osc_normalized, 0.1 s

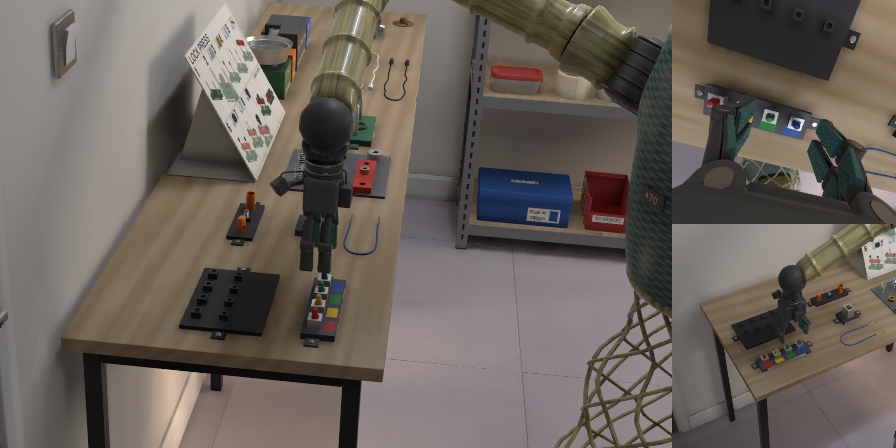R 675 -244 89, 1 -1 -100, -47 -88 0, 78. Base. Camera 1312 1313 962, -35 -83 -44, -93 37 5

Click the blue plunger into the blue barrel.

[0.005, 0.078, 0.074, 0.000, 0.000, 0.000, -0.95, 0.000, 0.000, 0.000]
